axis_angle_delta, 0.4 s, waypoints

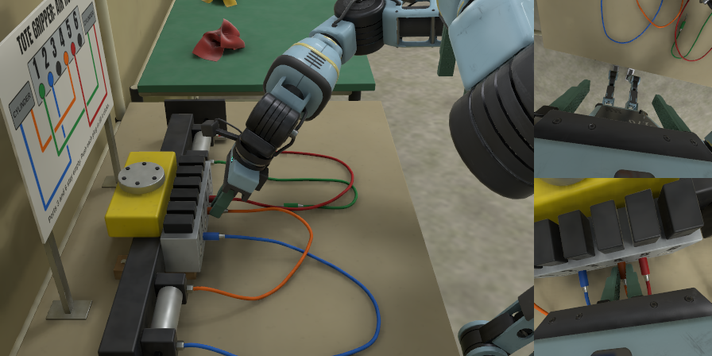R 651 -97 59, 50 0 -87, 0 -100 0, 12. L 309 66 377, 0 0 -100, 0 -100 0, 110. Camera 537 752 713, 2 -82 -57, -100 -2 -2

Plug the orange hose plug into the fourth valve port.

right position: -0.2 0.0 0.0; rotation: -0.11 0.26 -0.96 0.5; gripper: 2.8
left position: 0.0 0.0 0.0
